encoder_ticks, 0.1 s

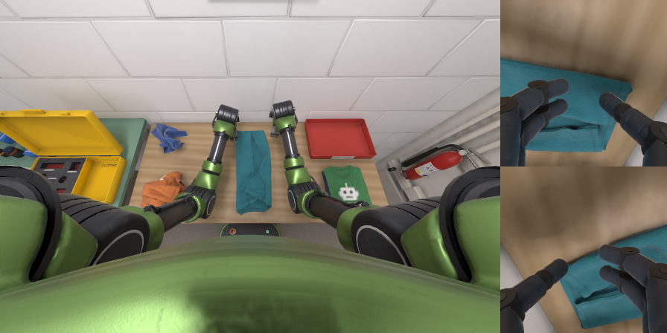R joints -11 18 89 -11 -69 -158, 633 -131 95, 0 5 -100, -99 17 1, 30, tips 0 -24 145, 12 23 147, -12 23 147. L joints -16 16 92 -14 -71 -154, 611 88 93, 0 -5 -100, 99 15 -1, 30, tips 0 24 146, 12 -23 146, -12 -23 147. Torso joints 657. Base. Head 0 66. Camera 94 0 839, 40 0 -92, 0 -100 0
1927,2252,3066,1918,1259,249,30,0,-24,145,12,23,147,-12,23,147,1866,2231,3092,1889,1244,293,30,0,24,146,12,-23,146,-12,-23,147,657,0,0,2048,2049,2800

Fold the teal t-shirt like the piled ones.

1894,2284,3000,1926,1299,274,30,0,-24,145,12,23,147,-12,23,147,1867,2272,3008,1910,1299,299,29,0,24,145,12,-22,146,-12,-23,147,657,0,0,2048,2049,2800
